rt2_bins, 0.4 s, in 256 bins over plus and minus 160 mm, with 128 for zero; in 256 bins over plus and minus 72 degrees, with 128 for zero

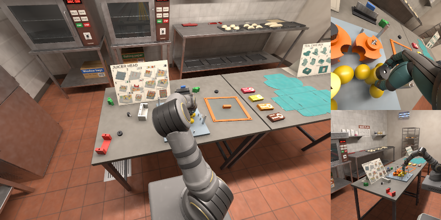R 526 -129 88, -2 2 -100, 65 -76 -3, 36, tips 12 15 104, 18 64 105, 4 63 105. Base. Head -12 47. Camera 18 143 713, 67 -14 -73, -20 -98 0

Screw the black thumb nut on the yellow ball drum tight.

0 128 128 128 128 127 176 143 128 128 128 128 128 128 128 127 128 128 128 128 128 128
